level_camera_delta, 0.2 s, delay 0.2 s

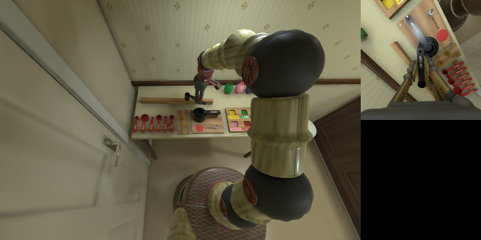R 115 711 509, 0 100 0, -54 -1 -84, 19. Camera 866, 0 89 46, 100 0 0

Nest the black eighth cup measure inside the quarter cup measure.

R576501466500447499491
